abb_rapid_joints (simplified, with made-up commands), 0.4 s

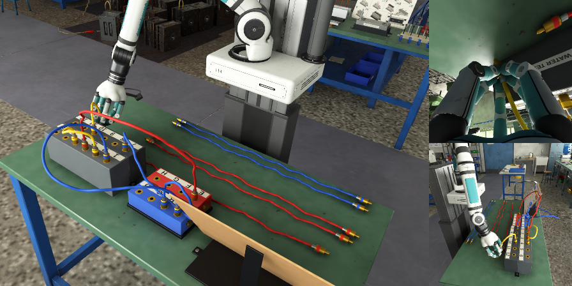R joints 56 41 120 91 16 -146, 410 -381 81, 40 -10 -91, 92 7 39, 12, tips 0 -13 146, 13 -5 147, 9 12 147, -9 12 147, -12 -4 147. Torso joints 796. Base. Camera 1144 564 798, -69 -44 -57, -57 82 6
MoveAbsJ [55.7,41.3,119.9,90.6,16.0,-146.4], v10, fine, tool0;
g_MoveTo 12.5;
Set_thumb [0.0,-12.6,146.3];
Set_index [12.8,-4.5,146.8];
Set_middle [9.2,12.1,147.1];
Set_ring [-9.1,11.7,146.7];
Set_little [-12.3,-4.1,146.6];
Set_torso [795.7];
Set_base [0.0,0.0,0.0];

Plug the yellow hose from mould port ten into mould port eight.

MoveAbsJ [52.1,34.2,123.0,54.1,13.6,-99.2], v400, fine, tool0;
g_MoveTo 0.0;
Set_thumb [0.0,-2.6,140.7];
Set_index [-2.5,0.5,137.4];
Set_middle [-1.3,-1.9,137.5];
Set_ring [1.5,-1.2,137.3];
Set_little [2.9,1.0,136.6];
Set_base [0.1,0.0,0.0];
